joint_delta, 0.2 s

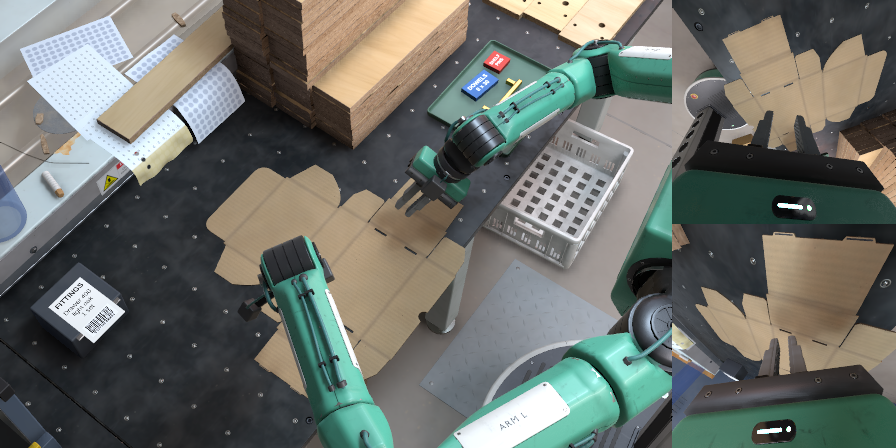R joints 45 27 -65 115 34 -76 157, 537 13 924, 44 37 -82, -87 -3 -49, 13. L joints 97 63 -103 106 102 -68 93, 564 308 1036, 8 -32 -94, 79 -56 25, 32. Torso joints 700. Base. Camera 168 876 2308, 28 -46 -84, -87 -50 -2

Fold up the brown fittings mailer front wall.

R506502493500502504505500 L467495502485487552566490 B500500500
